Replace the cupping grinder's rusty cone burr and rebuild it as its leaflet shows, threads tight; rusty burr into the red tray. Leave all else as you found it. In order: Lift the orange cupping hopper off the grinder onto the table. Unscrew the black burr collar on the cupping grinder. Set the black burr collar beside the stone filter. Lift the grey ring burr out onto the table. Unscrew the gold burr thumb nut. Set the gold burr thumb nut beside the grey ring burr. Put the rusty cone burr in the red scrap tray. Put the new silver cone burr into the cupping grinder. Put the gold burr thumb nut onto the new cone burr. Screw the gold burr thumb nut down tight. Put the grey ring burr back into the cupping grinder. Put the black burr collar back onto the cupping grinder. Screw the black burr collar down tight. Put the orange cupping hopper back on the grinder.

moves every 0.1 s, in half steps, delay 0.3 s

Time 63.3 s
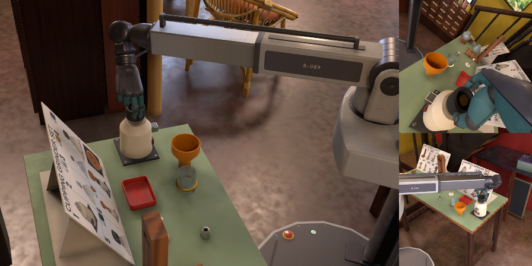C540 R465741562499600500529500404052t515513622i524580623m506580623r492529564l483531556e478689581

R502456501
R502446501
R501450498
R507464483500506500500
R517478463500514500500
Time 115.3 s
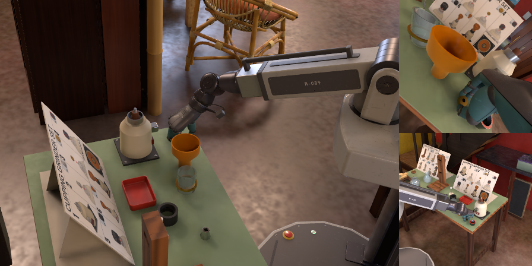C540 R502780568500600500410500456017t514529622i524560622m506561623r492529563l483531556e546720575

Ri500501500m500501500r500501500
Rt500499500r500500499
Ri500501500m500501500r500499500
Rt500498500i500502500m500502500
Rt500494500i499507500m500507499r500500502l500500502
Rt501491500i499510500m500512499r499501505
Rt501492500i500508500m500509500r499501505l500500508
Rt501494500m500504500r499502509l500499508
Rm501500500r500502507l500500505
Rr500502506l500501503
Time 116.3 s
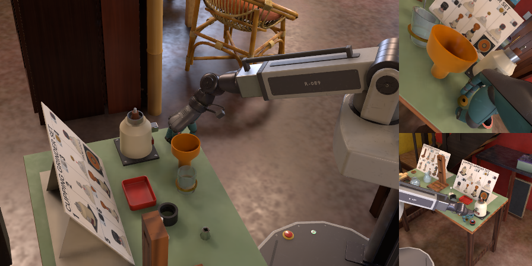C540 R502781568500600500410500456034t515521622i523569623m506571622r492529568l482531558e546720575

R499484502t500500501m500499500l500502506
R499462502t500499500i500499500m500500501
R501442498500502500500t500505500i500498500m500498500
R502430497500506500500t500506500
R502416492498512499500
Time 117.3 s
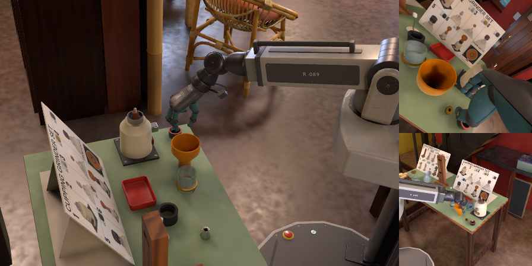C540 R502759566500600500407500463032t515523622i524570623m506570623r492532578l482532570e549702571

R421426493499528502500
R408440495500526500500
R403462497500522500500r500500499
R401486500499520502500m500500499
R417516503499518502500
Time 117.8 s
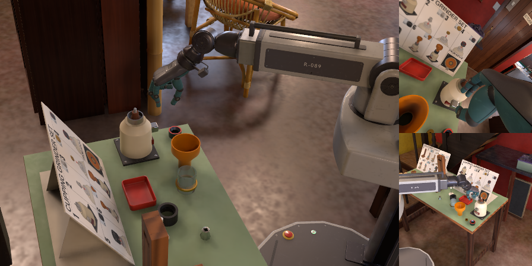C540 R486732562500600500401500489030t515525622i524570623m507570623r492531579l482533571e539682564

R447544504501512503500t500501500i500499500m500498500
R474556501501506503500t500504500i500496500m500495500
R492556502t500505500i500495500
R501546503t500505500i500495500m500495500
R501534503500500500500t500504500i500495500m500495500
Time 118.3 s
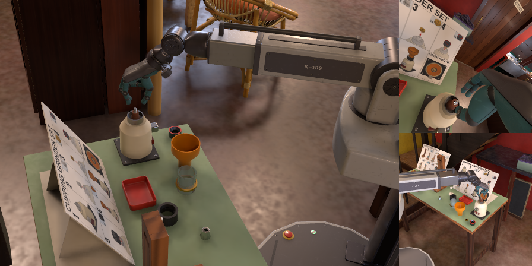C540 R466735562500600500400500504029t515525622i524570623m507569623r492531578l482533571e518681560

R501522503t500504500i500495499m500495500
Rt499501500i500495499m500495500
Ri500501500m500499499
R499502502t501510497i499497500m499496498r500500498l501499499
Rt502519492i499493498m499492496r500499496l501499496
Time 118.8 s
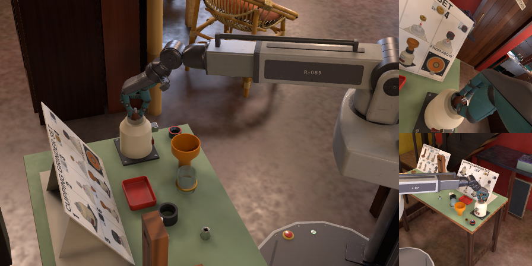C540 R465744562500600500400500505016t516531622i524562623m507562623r492531578l482533571e517690560

Rt503523490i498489497m499489495r500499496l502499496
Rt502521491r500499496l502499496
Ri498489497r500499496l502500496
Rt502520492r500499496l501499496
R499486502r500499496l501499496
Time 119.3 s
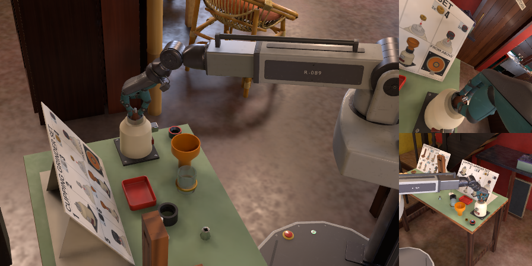C540 R465744562500600500400500505012t516534621i524562623m506561622r492530575l483531567e517691560

R499466502r500499496l500499496
R501450503r500499496
R502446501r500499496l500500498
R500450500r500499496l501501498
R500458496500502500500
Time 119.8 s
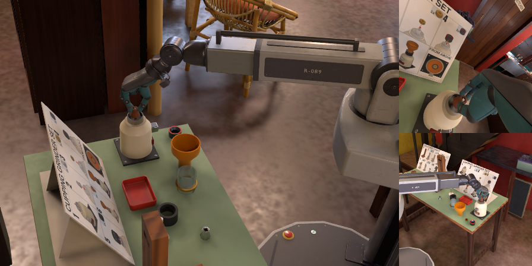C540 R465739562500600500400500504012t516534621i523561623m505561622r492529569l483530560e518688560

R501476478500504500500
R505498456500508500500
R509518433500512500500
R512534419500518500500
R511546414498522499500
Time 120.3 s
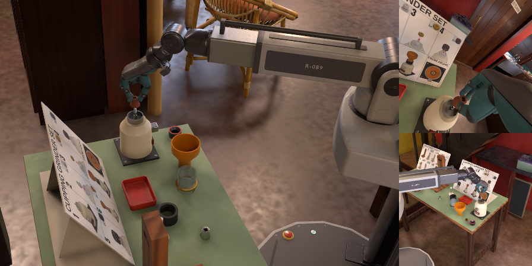C540 R466729558500600500400500507012t516534621i523562623m505561622r492528566l484531557e518678558

R511552414498524499500
R511554414500526500500
R511558416500528500500
R511562421500528500500
R509566424498526499500
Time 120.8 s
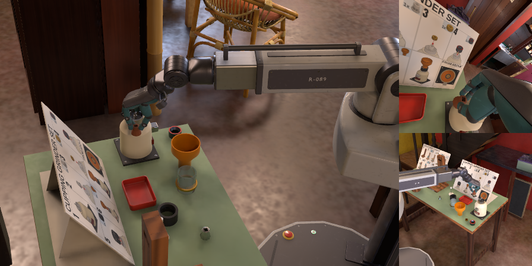C540 R469740536500600500403500526012t516534621i523562623m505561622r492528566l484531557e521686536

R508562435498522499500
R506558450500516500500
R504550465500512500500t501520492r500501498
R501538478498508499500
R502528489498504499500
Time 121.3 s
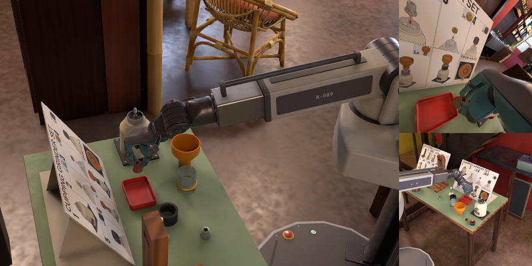C540 R472757516500600500412500547012t516534621i523562623m505561622r492528566l484531557e522700513

R499518497500502500500
R500512500500502500500
hold
R499502502
hold
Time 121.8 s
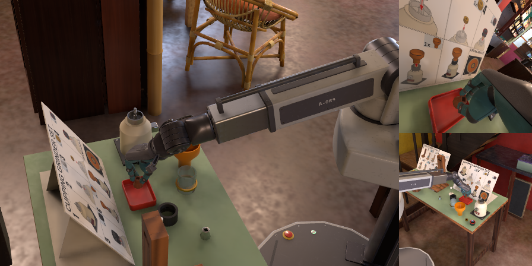C540 R472766511500600500415500552012t515534621i523561623m505561622r492528565l484531557e521709506

hold
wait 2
R501516503
R501532503
R499536502
R499532502
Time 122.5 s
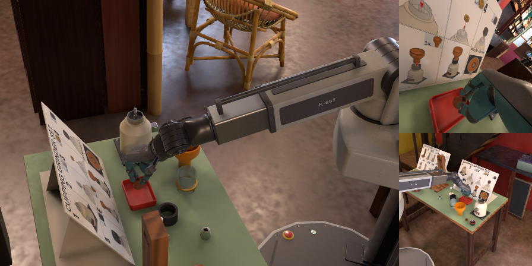C540 R472767511500600500415500553012t515534621i523561623m505561622r492528565l484531557e521709506

R499524502
R499518502
R499510502
R499504502
hold
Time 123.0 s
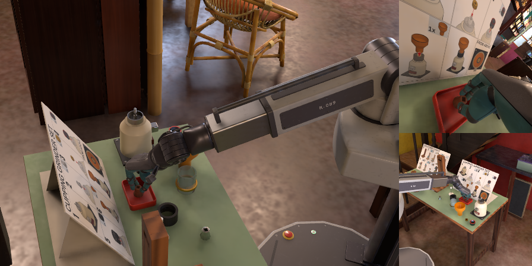C540 R472775511500600500415500552012t515534621i523561623m505561622r492528565l484531557e520716506

hold
R499500502
hold
hold
hold
R499500502
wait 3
Rt501514495i499492498m500493497
R499502502t500504499i500498500m500498500r500500499
R501502503t500499500i500501500m500501500r500500501
Rr499500500
Rt500499500i500501500m500501500r500500499
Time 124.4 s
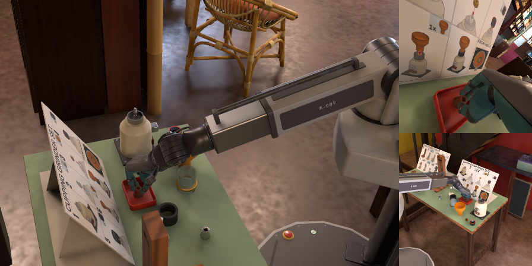C540 R472776511500600500415500553013t515533621i524561623m505561622r492528565l484531557e520717506

R499502502m500501500r500500499
Rt500497500i500503500m500503500
Rt500493500i500507500m500507500r500500503l500499504
Rt500494500l499500508
Rm501504500r499502506l499500506
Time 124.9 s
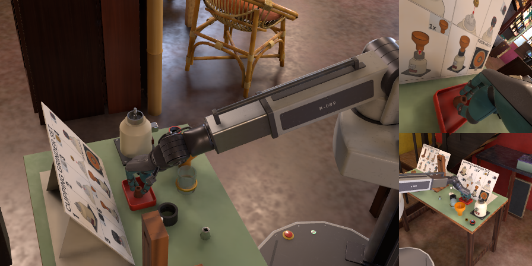C540 R472776511500600500415500553017t515531622i524563623m505563623r493528566l484531557e520717506

Rt500499500i500501500r499502506l499500504
Rr499501504l500502507
R499494502r500501503
R499476502r500501503l500501502
R502460501r500501502l500501502
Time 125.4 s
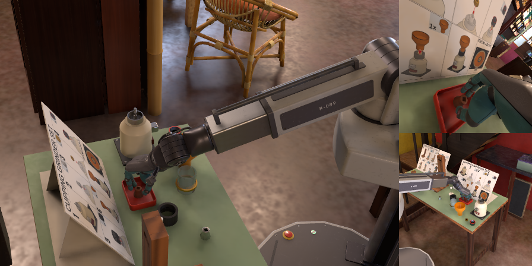C540 R472776511500600500415500553030t515525622i524570623m506570623r492530573l482530564e520717506

R509458496500502500500l500501502
R521462487500506500500
R547472472500512500500
R566478458500516500500l500500501
R580484449500522500500
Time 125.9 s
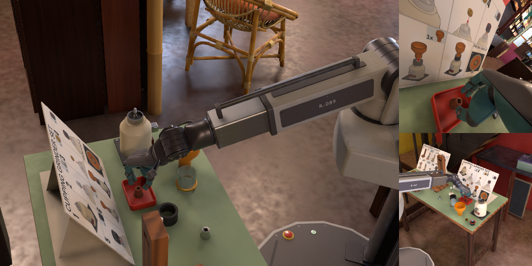C540 R473769511500600500415500553030t515525622i524570623m506570623r492531578l482532569e522712505

R588490445498528499500
R591496442498530499500
R590498441499532497500
R589502443499532497500
R588506445499530497500
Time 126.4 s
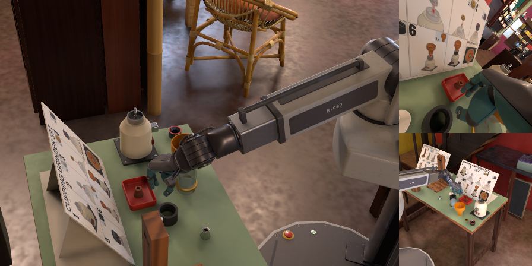C540 R489764501499600500424499565030t515525622i524570623m506570623r492531578l482532570e537707493

R580510449499524497500
R568512454499520497500
R553514464499514497500
R539516476499510497500
R524516486499506497500
